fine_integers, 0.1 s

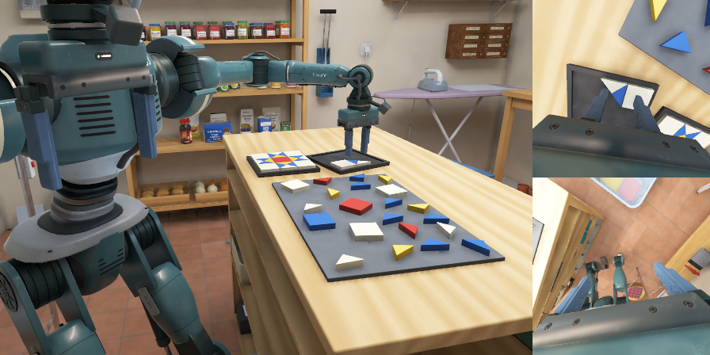R 355 -217 253, 0 0 -100, 0 -100 0, 110. L 329 627 57, 0 1 -100, -50 -86 0, 45. Base. Camera 725 -475 376, -51 79 -33, 84 54 -2
35513,-21660,25292,-31408,3,2,11000,32913,62679,5680,-30268,8192,50,4485,0,0,0

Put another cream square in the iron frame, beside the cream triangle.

35533,-21670,25282,-31406,3,5,11000,36163,59063,7166,-30199,8451,49,6062,14,-10,-5
